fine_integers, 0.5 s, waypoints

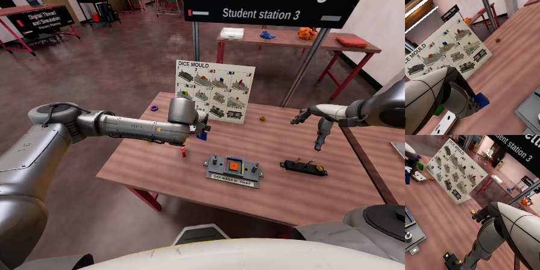R 403 -402 220, 0 0 -100, 100 0 0, 104, tips 9 -10 133, 25 112 135, 7 113 135, -11 113 131. L 544 -48 108, 0 0 -100, -87 49 -1, 2, tips 16 -37 134, 17 -63 135, 7 -48 70, -11 -45 63. Base. Camera 131 -10 582, 64 -7 -77, -10 -99 0
40338,-40233,22017,-22208,-22203,37,10370,876,-998,13307,2488,11225,13492,651,11268,13534,-1136,11309,13134,54416,-4764,10841,-15846,27093,-75,218,1638,-3710,13370,1715,-6345,13522,721,-4750,7021,-1067,-4499,6260,0,0,0

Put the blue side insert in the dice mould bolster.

40333,-40232,22021,-22216,-22217,41,10370,877,-993,13308,2491,11221,13493,655,11266,13535,-1140,11305,13136,44902,-16000,10834,-17884,25830,-41,41,1619,-4220,13215,1790,-5818,13367,712,-4745,7003,-1064,-4488,6294,-3,4,3
